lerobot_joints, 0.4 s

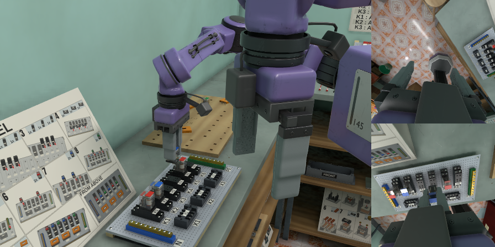R joints 110 45 71 95 -45 -102 119, 533 -205 120, 0 0 -100, -65 -76 0, 20. L joints 155 16 20 74 11 -105 46, 542 249 330, 0 0 -100, 0 -100 0, 94. Torso joints 722. Camera 743 604 549, -26 -88 -39, -96 29 1
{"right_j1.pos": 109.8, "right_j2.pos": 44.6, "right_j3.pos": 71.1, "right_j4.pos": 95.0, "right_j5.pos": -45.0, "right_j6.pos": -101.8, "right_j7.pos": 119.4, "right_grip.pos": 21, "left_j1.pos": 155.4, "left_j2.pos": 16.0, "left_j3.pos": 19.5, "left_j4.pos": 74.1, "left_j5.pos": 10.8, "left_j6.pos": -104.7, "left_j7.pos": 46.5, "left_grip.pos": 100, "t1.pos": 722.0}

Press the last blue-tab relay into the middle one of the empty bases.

{"right_j1.pos": 108.9, "right_j2.pos": 44.6, "right_j3.pos": 70.8, "right_j4.pos": 95.1, "right_j5.pos": -46.4, "right_j6.pos": -100.4, "right_j7.pos": 118.9, "right_grip.pos": 0, "left_j1.pos": 155.3, "left_j2.pos": 16.0, "left_j3.pos": 19.5, "left_j4.pos": 74.1, "left_j5.pos": 10.9, "left_j6.pos": -104.7, "left_j7.pos": 46.5, "left_grip.pos": 100, "t1.pos": 721.9}
